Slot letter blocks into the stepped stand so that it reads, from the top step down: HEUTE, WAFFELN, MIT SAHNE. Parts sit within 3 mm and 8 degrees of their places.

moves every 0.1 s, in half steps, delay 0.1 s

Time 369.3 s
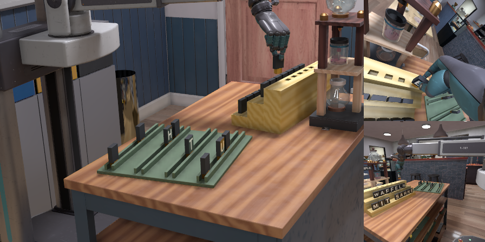C519 R572605713496600502565504425000t515541621i516564622m507532571r492529564l483531556e530555738

R524522514502470497500
R513526506502486497500
R504522501501494498500
hold
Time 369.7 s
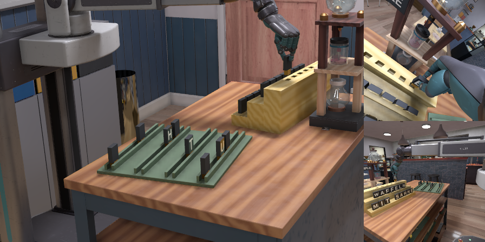C519 R577610716497600502580503439000t515541621i516564622m507532571r492529564l483531556e530559738

R500502497
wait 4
R500500497
hold
R500500497
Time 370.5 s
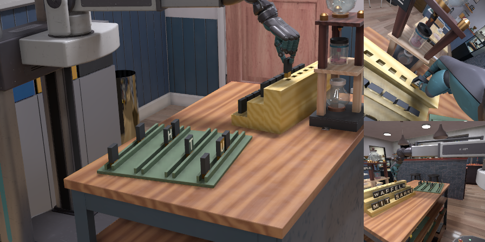C519 R577610716497600502580503440000t515541621i516564622m507532571r492529564l483531556e530559737

hold
Rt503514494i502485496m500500499
hold
R501502498
R501504498
R501508498
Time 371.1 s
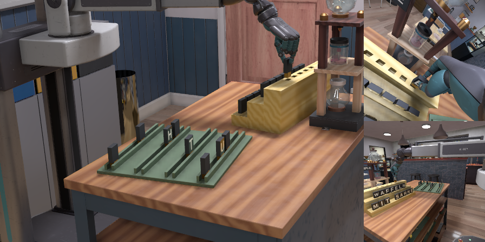C519 R577611716497600502580503440000t516541622i516564622m507532570r492529564l483531556e530559737

R501510498
R501512498
R498512499
R498512499
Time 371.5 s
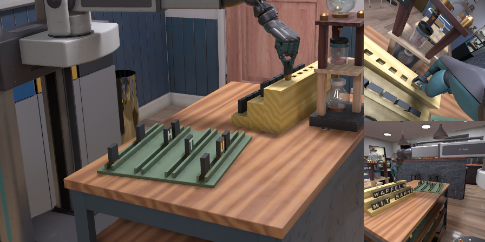C519 R577613716497600502580503440000t516541622i516564622m507532570r492529564l483531556e530561737

R500512497
R501510498
R501510498
R501512498
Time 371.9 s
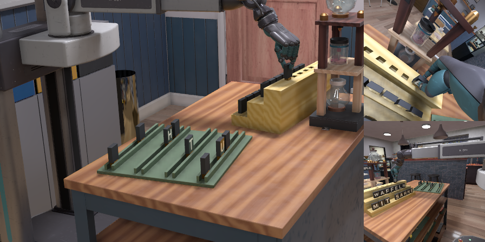C519 R577615716497600502580503440000t516541622i516564622m507532570r492529564l483531556e530563737

R500512497
R498510499
R501500498
R501498498
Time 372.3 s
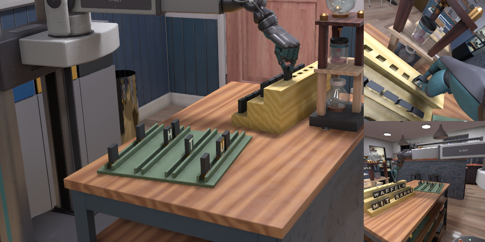C519 R577617716498600502580503440000t516541621i516564622m507532570r492529564l483531556e530564737

hold
hold
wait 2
Rt501510496i502489498r500500499
Rt500504499i500496500
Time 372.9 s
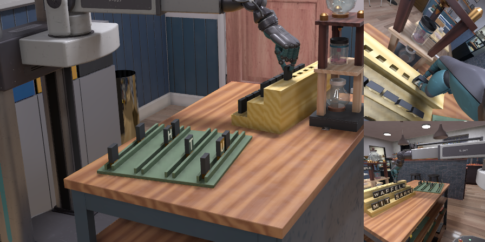C519 R577617716497600502580503440000t516541621i516564622m507532570r492529564l483531556e530564737

R500500500t500499500i499500500r499500500
Ri500501500r499500500
Rt500500499i500501500r500500499
Rt500499500i500501500r500500499
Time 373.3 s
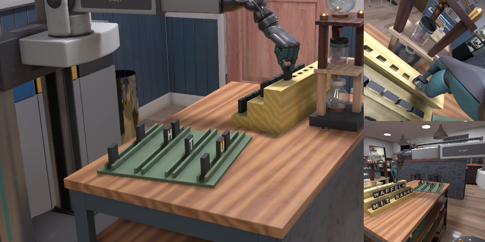C519 R577617716497600502580503440000t516539622i515565623m507532570r492529564l483531556e530564737

Rt500497500i500503500
Ri500503500
Rt500497500m500500502r500500501l500500502
Rt500494500i500502500m500501507r500500503l500500506
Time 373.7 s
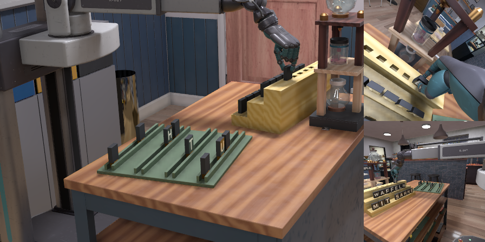C519 R577617716497600502580503440000t516536622i515568623m507532570r492529565l482531557e530564737

R500500497t500493500r500501509l500499507
Rm500502510l500501507
Rt500496500r500501505
R501492498i500499500m500502506r499502505l500502507
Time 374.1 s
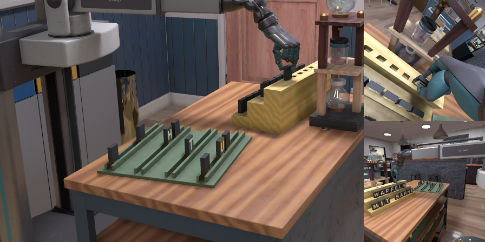C519 R577617716497600502580503440007t515529622i516569623m507534581r492530573l482531565e530564737

R501480496500502500500t500496500i500502500r499502504
R494462491500508500500t500494500i500504500m499501503r500501503
R484450484500516500500i500503500m499501504r500500501
R466462469500534500500m500501503
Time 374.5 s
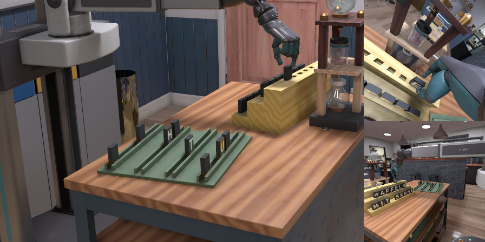C519 R576610715497600502576503435015t515524622i516572623m506536585r491531578l482532570e530558737

R448478449500554500500
R428492432502574501500
R416498422502586501500
R407502413500594500500
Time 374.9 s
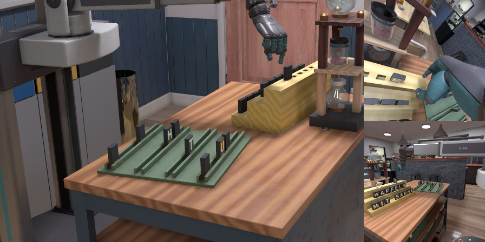C519 R562606702499600504536504407016t515523622i516572623m507536587r491531578l482532570e525556734

R405502412499596502500
R404502411500600503500
R405500412500600503500
R404500411500600503500
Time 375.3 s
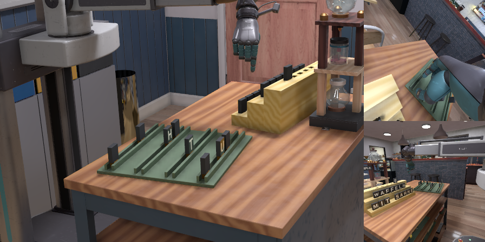C519 R542606684502600504467505406016t515523622i516572623m507536587r491531578l482532570e524555720

R404502411502598501500
R405502412502598501500
R405502412500598503500
R403504412500598500500
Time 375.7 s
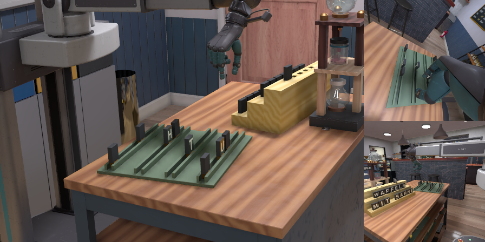C519 R522606665505600502413505451016t515523622i516572623m507536587r491531578l482532570e522555696

R404512414500596497500t500502500
R410534420498588496500t500504500i500497500
R418558426496580492500
R437584444498564496500i500496500
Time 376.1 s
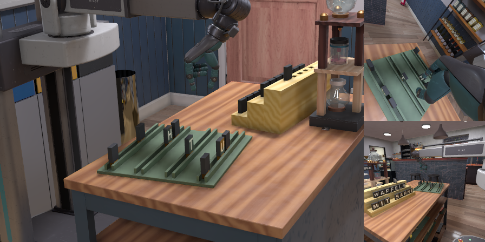C519 R503613648509599496401510514012t515526622i516570623m507536587r491531578l482532570e510560669

R457598460503546502500t500502500i500498500
R480596476508528506500t500507498i500493499m500499498r500499497l501500499
R494578488508512506500t500499500i499500500m499500500r500500499l500500501
R500552497504504505500t500503499i500495499m500500499r500500499l501500500
